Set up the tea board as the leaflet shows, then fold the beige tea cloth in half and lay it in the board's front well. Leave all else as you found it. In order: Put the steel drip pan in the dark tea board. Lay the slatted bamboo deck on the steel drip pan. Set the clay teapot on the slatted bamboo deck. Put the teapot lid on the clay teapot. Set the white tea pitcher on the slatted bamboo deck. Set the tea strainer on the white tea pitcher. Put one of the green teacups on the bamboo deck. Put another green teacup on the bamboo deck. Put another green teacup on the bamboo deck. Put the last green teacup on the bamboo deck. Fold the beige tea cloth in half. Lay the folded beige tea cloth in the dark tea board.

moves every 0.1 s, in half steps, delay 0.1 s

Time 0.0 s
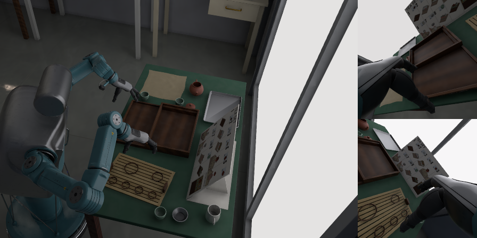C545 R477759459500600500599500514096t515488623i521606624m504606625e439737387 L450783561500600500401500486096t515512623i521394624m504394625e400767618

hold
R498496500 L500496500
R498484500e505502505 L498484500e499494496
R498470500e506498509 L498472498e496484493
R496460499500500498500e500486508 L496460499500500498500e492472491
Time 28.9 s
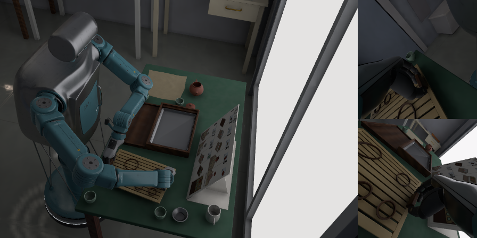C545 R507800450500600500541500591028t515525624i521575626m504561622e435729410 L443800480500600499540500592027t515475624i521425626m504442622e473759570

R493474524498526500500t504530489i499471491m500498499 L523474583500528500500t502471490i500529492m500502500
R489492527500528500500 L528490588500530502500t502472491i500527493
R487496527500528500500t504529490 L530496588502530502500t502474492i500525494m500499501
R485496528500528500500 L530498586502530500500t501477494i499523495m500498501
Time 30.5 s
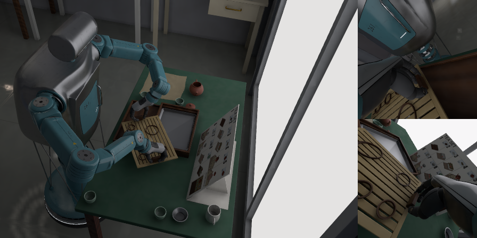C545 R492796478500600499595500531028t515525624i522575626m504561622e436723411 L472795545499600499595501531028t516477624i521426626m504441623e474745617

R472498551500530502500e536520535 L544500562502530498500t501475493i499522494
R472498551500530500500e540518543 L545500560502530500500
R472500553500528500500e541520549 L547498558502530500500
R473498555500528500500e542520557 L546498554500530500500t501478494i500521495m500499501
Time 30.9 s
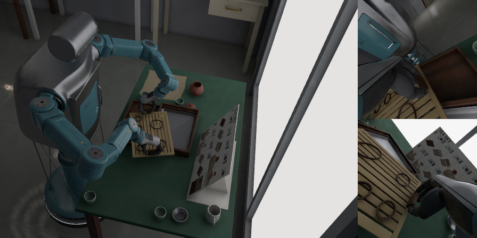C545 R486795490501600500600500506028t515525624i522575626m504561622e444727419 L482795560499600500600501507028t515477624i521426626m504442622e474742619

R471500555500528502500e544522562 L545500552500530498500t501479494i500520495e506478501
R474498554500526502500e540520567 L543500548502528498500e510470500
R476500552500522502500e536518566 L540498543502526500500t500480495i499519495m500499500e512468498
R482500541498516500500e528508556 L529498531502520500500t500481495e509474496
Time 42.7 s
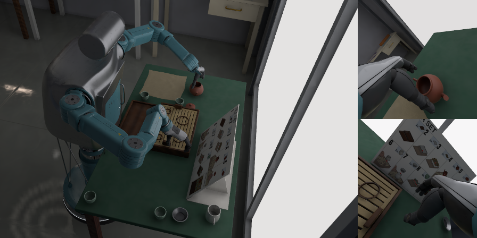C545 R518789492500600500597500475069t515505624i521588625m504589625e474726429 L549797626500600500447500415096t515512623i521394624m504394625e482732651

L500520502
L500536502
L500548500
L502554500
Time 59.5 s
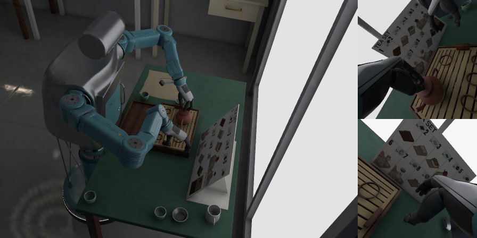C545 R518790492500600500597500475069t515505624i521588625m504589625e474726429 L527785553500600500426500567005t515465625i522447626m504444625e493733641

L500510500
L500510500
L500500500
hold
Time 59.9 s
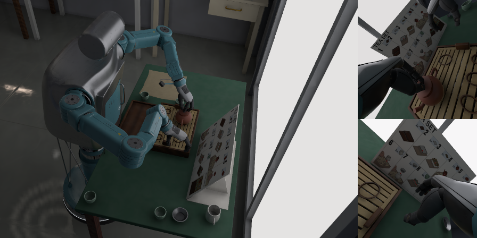C545 R518790492500600500597500475069t515505624i521588625m504589625e474726429 L527786553500600500426500567005t515465625i522448626m504444625e493733641

hold
hold
hold
hold
R499500496 Lt504486495m500505498
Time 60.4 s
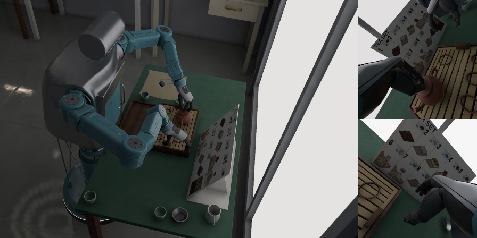C545 R518789492500600500597500475069t515505624i521588625m504589625e474726429 L527786553500600500426500567005t515465625i522448626m504444625e493733641

R498500478 Lt502493498i499505498m500502499
R496500452 Lt499500500i500499500m500499500
R496500421 Lt499501500
R494500401e432486428 Lt500502500i500498500m500498500
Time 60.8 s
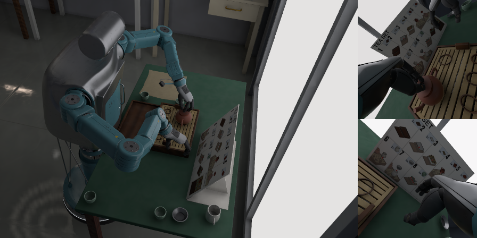C545 R517790479500600500597500475069t515505624i521588625m504589625e467725421 L527786553500600500426500567008t515467625i522446626m504442625e493733641

R492500391e422484428 Lt500502500i500498500m500498500
R491500389e415486434 Lt500503500i500496500m500497500
R491500389e413490443 Lt500508500i501484500m500491500
R493500389e415490452 Lt500512500i499481499m500486500
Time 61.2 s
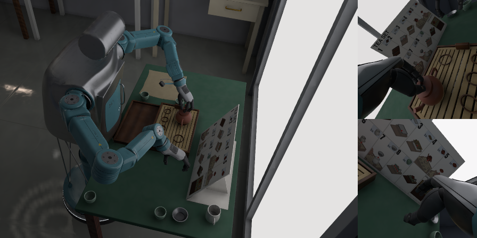C545 R515790456500600500597500475069t515505624i521588625m504589625e449722407 L527786553500600500426500567022t515473625i523437626m504436625e493733641

R502502389 Lt500515499i499481499m500483500
R512502391 L500498502500498500500t500517499i499484499m500482500
R532504397 L504490511500494500500t500514500i499488500m500486500
R552506406 L513486522500488498500t500507500m500493500
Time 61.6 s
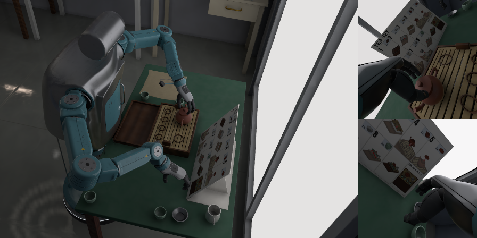C545 R518790435500600500597500475069t515505624i521588625m504589625e436721401 L527785554500600500424500565057t515489624i521418625m504417625e493733641

R574510423 L523504540500476498500
R591512444e558498523 L529526553500466500500i500499500
R601514463e577500535 L527530550500470502500
R605512474e585508546 L519522533500480500500
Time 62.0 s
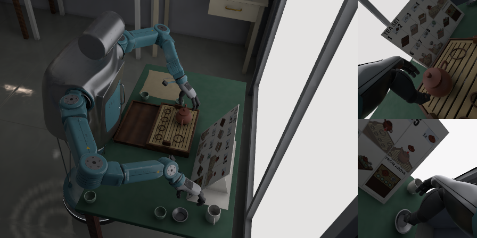C545 R537793422499600500597501475069t515505624i521588625m504589625e447722406 L533788563500600500413500549062t515492624i521415626m504415625e489733645

R602514481e585516554 L510510516
R593514485e577520558 L501504506500498500500
R572510491 L500500500
R546506495
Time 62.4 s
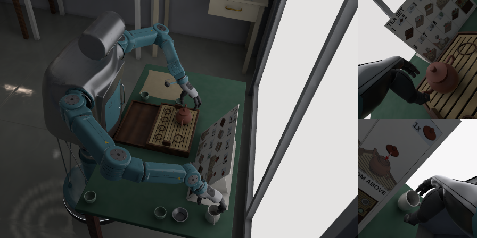C545 R556795418499600500597501475069t515505624i521588625m504589625e463725417 L534790565500600500411500545062t515492624i521415626m504415625e488734646

R524502497
R508502500
hold
hold
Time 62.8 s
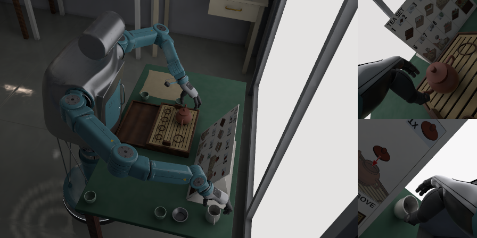C545 R559796418500600500597500475069t515505624i521588625m504589625e466727420 L534789565500600500411500545062t515492624i521415626m504415625e488734646

R500514500
R500528500
R500540502500502498500
R500544502
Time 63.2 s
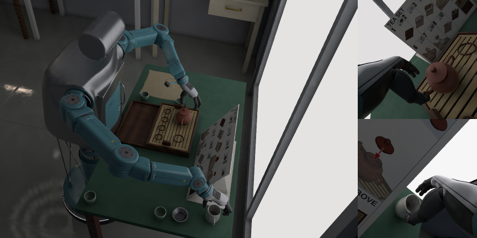C545 R559801418500600500597500474069t515505624i521588625m504589625e466729421 L534789565500600500411500545062t515492624i521415626m504415625e488734646

R500538500
R500526500
R498514500
hold
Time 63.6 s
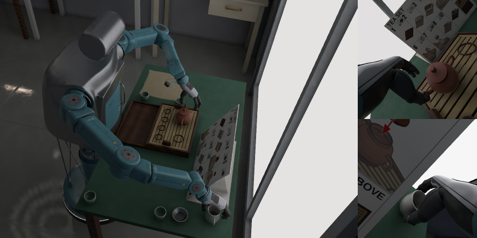C545 R559807418501600500597499474069t515505624i521588625m504589625e467733422 L534789565500600500411500545062t515492624i521415626m504415625e488734646

R500500500
hold
Rt500504500i500496500m500497500
Rt500506500i500494500m500495500
Rt500506500i500494500m500495500
Rt500506500i500494500m500495500
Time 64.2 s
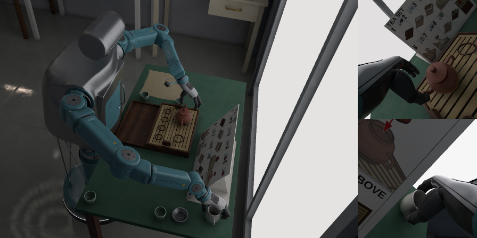C545 R559807418501600500597499474059t515510624i521583625m504584625e467733422 L534789565500600500411500545062t515492624i521415626m504415625e488734646

Rt500505500i500494500m500495500
Rt499500500i500495500m500495500
Rt500499500i500500501m500495500
Rt500501500m501500500
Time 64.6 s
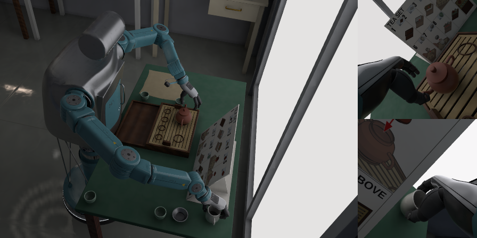C545 R559807418501600500597499474053t515511624i521579625m504580625e467733422 L534789565500600500411500545062t515492624i521415626m504415625e488734646

Rt501510500i500495500m500499500
Rt501518498i499489498m500496499
R500498500t501523496i499486497m500493498
R498480500t501521497
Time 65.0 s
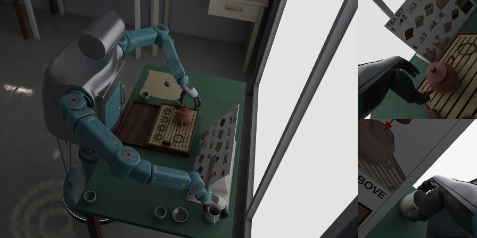C545 R559807418500600500597499474050t515514624i521578625m504579625e467733422 L534789565500600500411500545062t515492624i521415626m504415625e488734646

R492458502t501522496i500485497m500491498
R470440504500502500500e470454461
R445436509500506500500e448446447
R419452515500506500500e431458441
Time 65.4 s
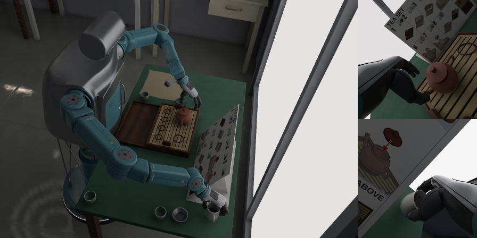C545 R554797418501600500596499473049t515514624i522578625m504579625e460725415 L534789565500600500411500545062t515492624i521415626m504415625e488733646

R406474517500506502500e426476446
R398488521502506502500e423486453
R399490525502508502500 L500500500
R404490538500508502500
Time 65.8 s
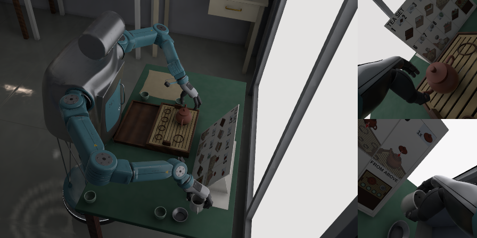C545 R534792423501600500595499468049t515514624i522577625m504579625e444721404 L534789565500600500411500545062t515492624i521415626m504415625e488733646

R413490553500508502500
R429494570500508502500
R446496585500508502500
R469498596500508502500e544498517
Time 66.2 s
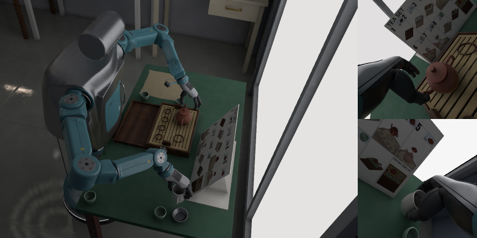C545 R516790438501600500592499461049t515513624i522577625m504579625e438722402 L534790565500600500411500545062t515492624i521415626m504415625e488733646

R485498603500508502500e570498531
R495498605500506502500e580504541
R501500602500506502500e584508550
R501500596500506502500e578510553
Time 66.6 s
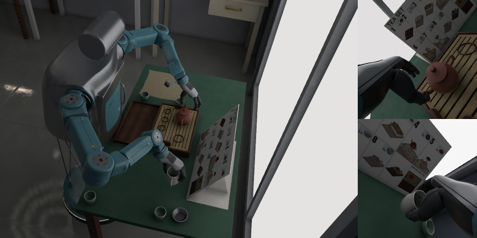C545 R514789460500600500590500457049t515513624i522577625m504579625e454722410 L534790565500600500411500545062t515492624i521415626m504415625e488733646

R501500585e568510553
R501500565500502500500e550506543
R501500543
R500500520
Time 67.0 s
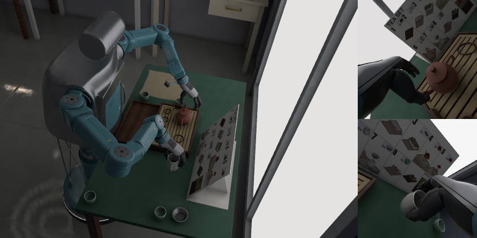C545 R515789474500600499589500455049t515514624i522577625m504579625e466724419 L534789565500600500411500545062t515492624i521415626m504415625e488733646

R501500506
hold
hold
R500498500 L500498500
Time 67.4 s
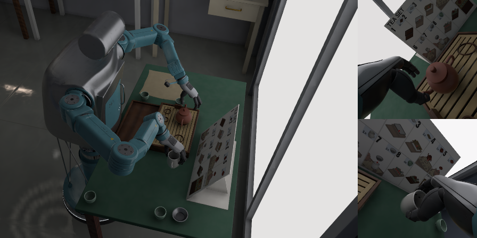C545 R515789475500600500589500455049t515513624i522577625m504579625e466724420 L534790565500600500411500545062t515492624i521415626m504415625e488734646

R500488500e489518496 L500490500e494504499
R500474500e479532496 L500474500e487502499
R498460498e471526500 L498458500500500498500e485492497
R498448498e472516504 L498448500e485486495
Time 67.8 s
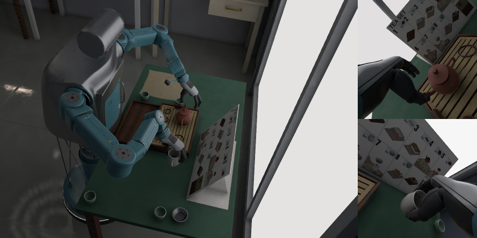C545 R515784475500600500589500455049t515514624i522577625m504579625e463728420 L534784565501600500411501545062t515492624i521415626m504415625e486733646

R500446500e475508507 L500448500e487482495
R500456500e479500508 L500456500e489480494
R500460500e482494510 L500460500e489478494
R500460500e482494512 L500460500e489478494
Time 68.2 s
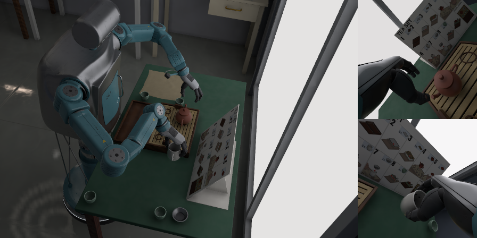C545 R515772475500600500589500455049t515514624i522577625m504579625e458729421 L534773565501600500411501545062t515492624i521415626m504415625e483729644

R500462502e482494512 L500462500e488478492
R500462502e481498516 L500462500e488480492
R500466500e477504519 L500468502e488484490
R500480500t503522496i499486498e476514521 L500480500e487494488
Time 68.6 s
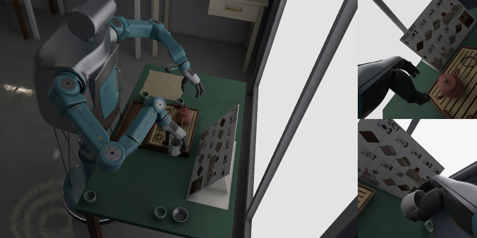C545 R515765475500600500589500455049t515514624i522577625m504579625e454728425 L534765565501600500411501545062t515492624i521415626m504415625e480724643

Re483524518 L500494500500500502500e490506492
hold
hold
hold
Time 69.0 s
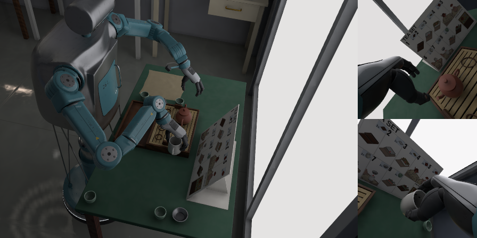C545 R515765475500600500589500455049t517514624i521578625m504579625e451731427 L534765565500600500411500545062t515492624i521415626m504415625e479725642

L500498500
R501502506t500522497
R505514524
R506528548
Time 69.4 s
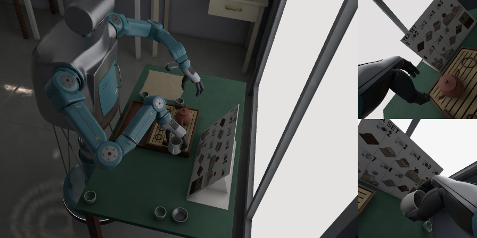C545 R515766477500600500589500455049t516514624i521578625m504579625e452732429 L534765565500600500411500545062t515492624i521415626m504415625e479725642

R509542572
R512552587502502500500
R513556591
R513556591e524524579
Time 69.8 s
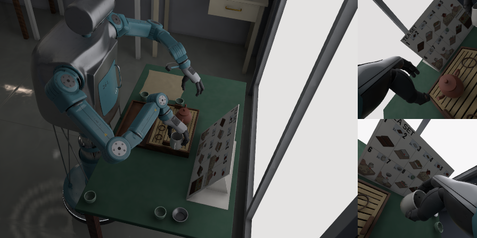C545 R518778497500600500589501454049t516513625i521578625m504579625e458739443 L534765565500600500411500545062t515492624i521415626m504415625e479725642

R513556593e523518581
R515552591
R512550585
R509542572
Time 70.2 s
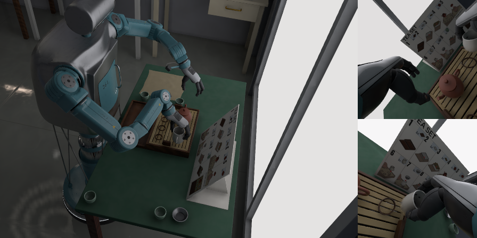C545 R521789514500600500589500454049t516513625i521578625m504579625e462743461 L534765565500600500411500545062t515492624i521415626m504415625e479725642

R507530552
R505518532
R503508514
hold
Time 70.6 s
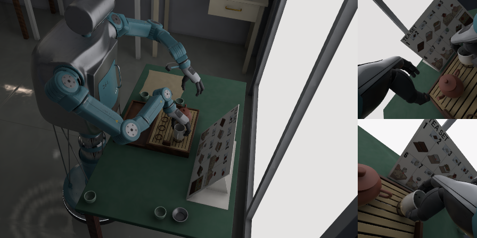C545 R522793521500600500589500454049t516513625i521578625m504579625e462744469 L534765565500600500411500545062t515492624i521415625m504415625e479725642

R500500500
hold
Rt500523496
R498504500
R498510500
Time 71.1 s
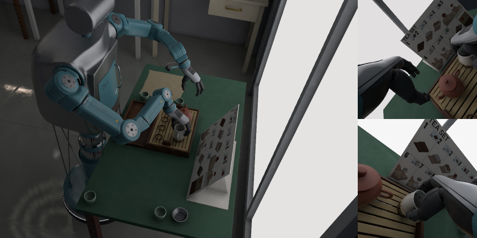C545 R522794522500600501589500454049t515514625i521578625m504579625e462744469 L534765565500600500411500545062t515492624i521415626m504415625e479725642

R498512500
R500510500
R500510500
R500510500
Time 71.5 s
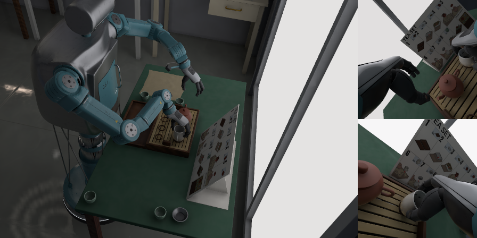C545 R522797522500600501589500454049t515514625i521578625m504579625e461745470 L534765565500600500411500545062t515492624i521415626m504415625e479725642

R500508500
R500500500
hold
R500500500
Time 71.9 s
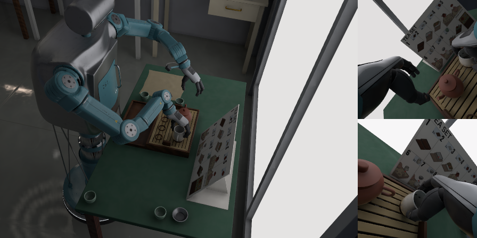C545 R522797522500600501589500454049t515514625i521578625m504579625e461745470 L534765565500600500411500545062t515492624i521415626m504415625e479725642

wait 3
Rt502518497i499489499m501494499
Rt501507500i500496500m500498500
Rt500499500i500501500m500501500
Rt500499500
Rt500499500i500502500m500502500
Rt500498500i500502500m500502500
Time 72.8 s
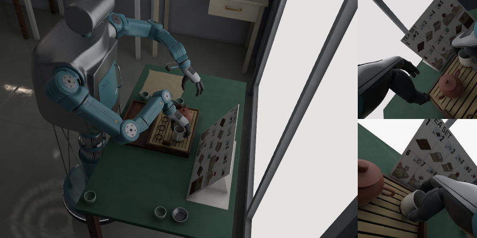C545 R522797522500600501589500454056t515510625i521581626m504582625e461745470 L534765565500600500411500545062t515492624i521415626m504415625e479725642

Rt500495500i500506500m500505500
Rt500491500i500510500m500510500
Rt500489500i500512500m500512500
hold
Rt500496500
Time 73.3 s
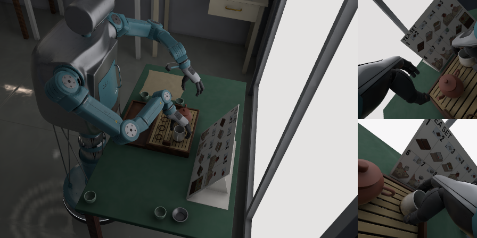C545 R522797522500600501589500454080t515499625i521594626m504594625e461745470 L534765565500600500411500545062t515492624i521415626m504415625e479725642

hold
R500498500
R500480498
R501458496
R502436479
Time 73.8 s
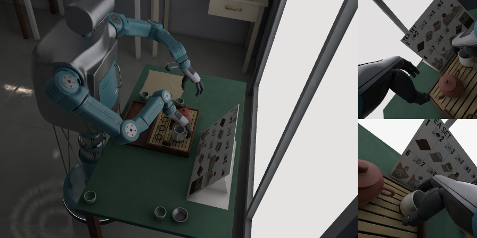C545 R522794521500600501589500454080t515499625i521594626m504594625e462744469 L534765565500600500411500545062t515492624i521415625m504415625e479725642

R500426459
R502446432
R502478410e490488420
R503506397e478492413
